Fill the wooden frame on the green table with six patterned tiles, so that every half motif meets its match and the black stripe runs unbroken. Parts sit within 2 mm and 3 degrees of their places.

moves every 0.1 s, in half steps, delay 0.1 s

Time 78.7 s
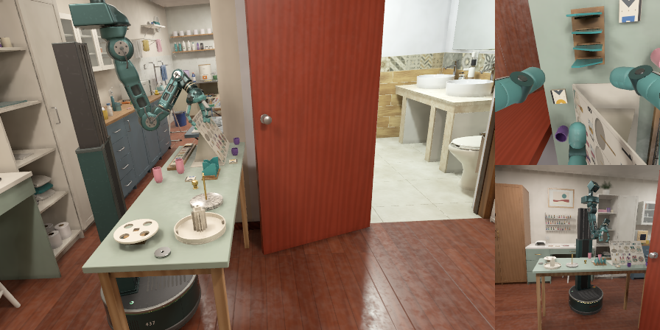C520 R442587638515599492421517559067t500458652i537521652m464521652e375578633

R574600545537488509500
R567600557533486509500
R562602561531486508500
R560602564531486508500
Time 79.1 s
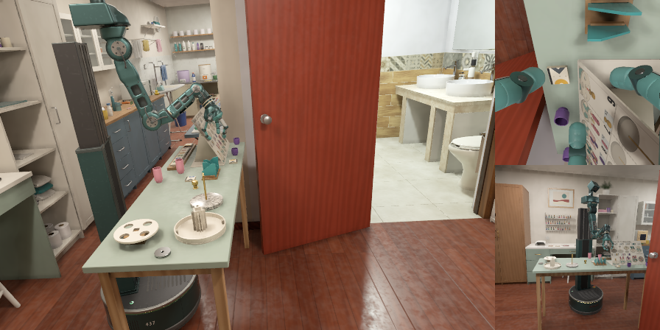C520 R457608648506598518415495553067t500458652i537521652m464521652e380578630

R556600567531488505500
R548590561528490502500
R538578554523492502500
R527560541519496501500
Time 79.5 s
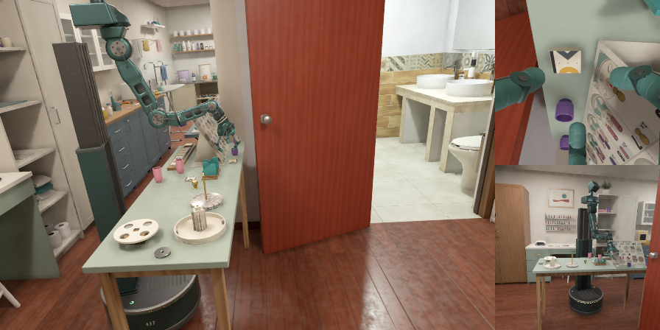C520 R467628662498592538411481542067t500458652i537521652m464521652e387575631

R519542528513498499500
R510522514
R502506504503500500500
R500500500
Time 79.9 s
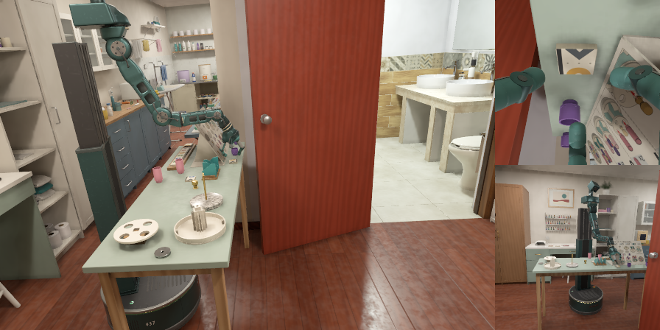C520 R470635667497589545411477539067t500458652i537521652m464521652e393573632

hold
R500502503
R502512514
R500522527500502500500
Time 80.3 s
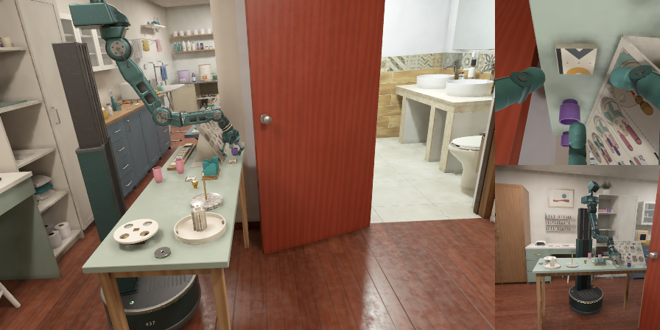C520 R470636668497589545411477539067t500458652i537521652m464521652e393573632

R500534534500504500500
R498542533
R499542522498502499500
R500536510t500502500i498499500m502499500
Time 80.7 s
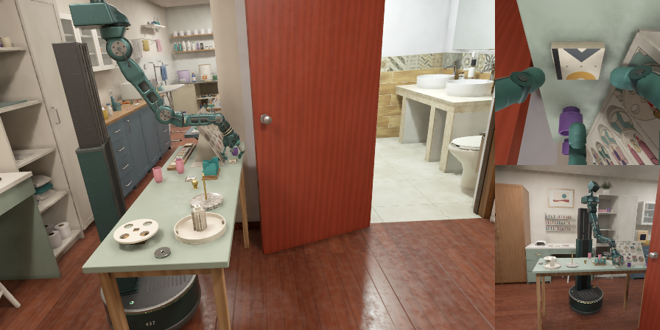C520 R471644675498589545411477540067t500458652i537521652m464521652e395572635

R499526502t500508500i493496500m507496500
R500516500t500511500i490494500m509495500
Rt500502500i497498500m503498500
R498506499t500504499i493496498m506496498
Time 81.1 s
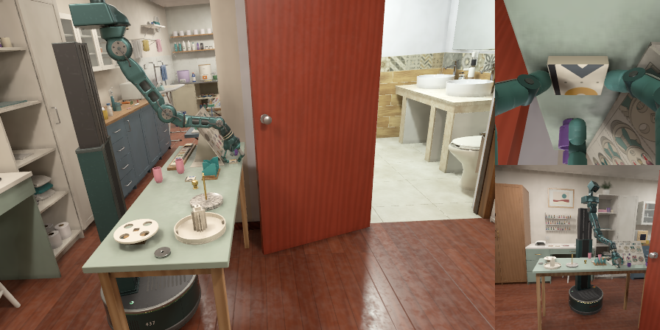C520 R471648675498589545411478541053t500465652i531518652m470517652e397571637

Rt500507498i489494497m509495497
Ri490494497
Rt500509498i489494497m507496498
R497504500502500501500
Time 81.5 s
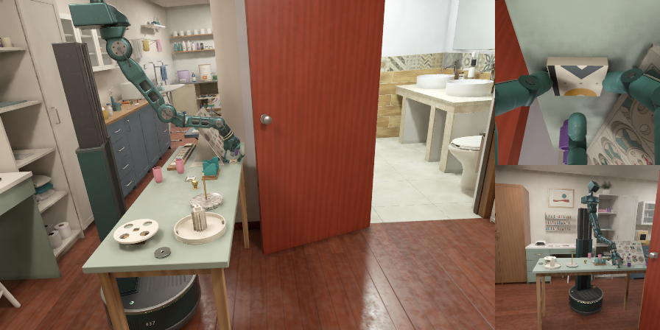C520 R471648675499589545411478541046t500465652i530517652m478512650e397571637

hold
hold
R496492499
R494474501
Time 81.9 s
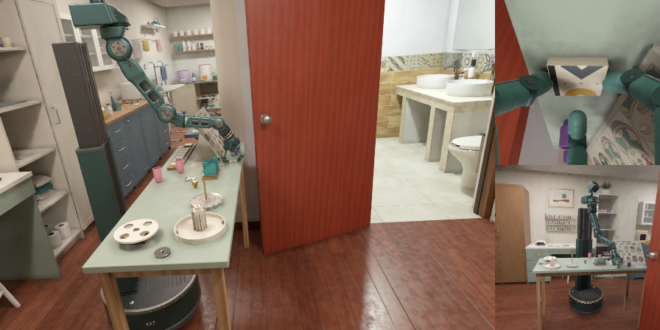C520 R471648675499589545411478541044t500466652i530517652m481511649e397571637

R496440509498498506500
R491412520497494510500
R480394535497490508500
R468388546495490504500
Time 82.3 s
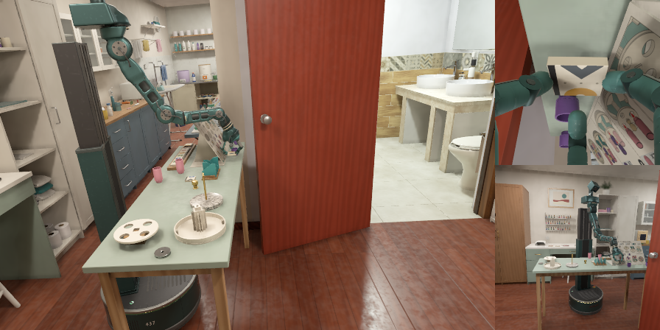C520 R469634678494589544412474539044t500466652i530517652m481511649e395572637

R460386553493490500500
R455386556491492496500
R451390556492492494500
R445394557494494491500
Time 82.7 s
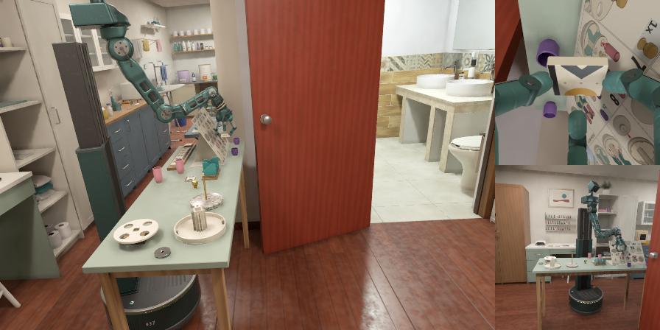C520 R460610689493592538409479535044t500466652i530517652m481511649e393572641

R441396559495494489500
R437400561495496489500
R432404562498496489500
R425412564499496487500
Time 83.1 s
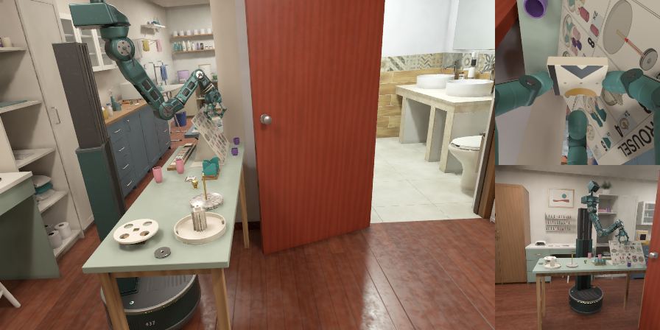C520 R447588701500594535406488532044t500466652i530517652m481511649e391570650

R415426567502498487500
R405442568503500490500
R398466567503500490500
R394490570504500491500
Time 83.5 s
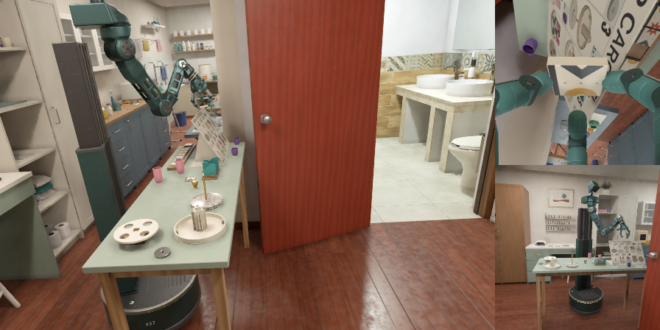C520 R429573716509593536405497532044t500466652i530517652m481511649e385568661

R396522566503502495500
R403548561503506500500
R419574555502508504500
R437594551503508507500
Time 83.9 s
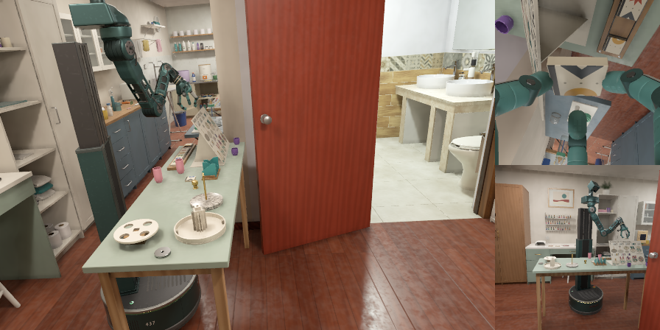C520 R407580730513592538406499534044t500466652i530517652m481511649e372569665

R453610545503508510500
R463616542505508511500
R473620538506510512500t500509498i490493497
R478624534508510513500i490493497
